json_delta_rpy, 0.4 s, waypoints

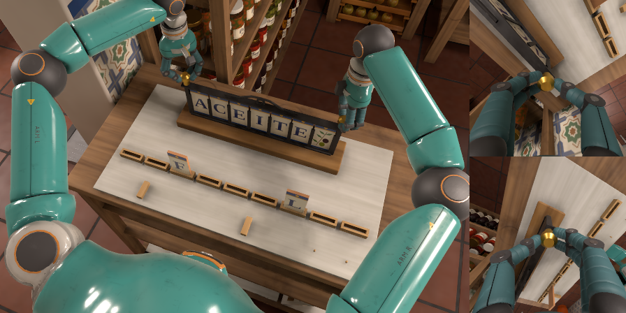R 613 -176 202, 0 0 -100, -88 -47 0, 17, tips 0 -18 145, 12 16 146, -12 17 146. L 607 249 202, 1 0 -100, -74 67 0, 17, tips 0 17 145, 12 -17 146, -12 -18 146. Base. Camera 27 -136 941, 46 20 -86, 36 -93 -2

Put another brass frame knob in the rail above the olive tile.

{"right": {"position": {"x": -0.2, "y": -1.4, "z": -2.6}, "rotation": {"roll": 0.0, "pitch": 0.1, "yaw": -35.2}, "grip": 0.02, "thumb": {"thumb_x": 0.0, "thumb_y": 23.4, "thumb_z": -11.3}, "index": {"index_x": 0.0, "index_y": -17.9, "index_z": -7.2}, "middle": {"middle_x": 0.0, "middle_y": -19.9, "middle_z": -8.1}}, "left": {"position": {"x": -0.2, "y": 1.6, "z": -2.1}, "rotation": {"roll": 0.0, "pitch": 0.4, "yaw": -35.6}, "grip": 0.02, "thumb": {"thumb_x": 0.0, "thumb_y": -22.1, "thumb_z": -10.9}, "index": {"index_x": 0.0, "index_y": 18.8, "index_z": -7.8}, "middle": {"middle_x": 0.0, "middle_y": 20.8, "middle_z": -8.8}}, "base": {"forward": -0.2, "left": -0.1, "turn_left": 0.0}}
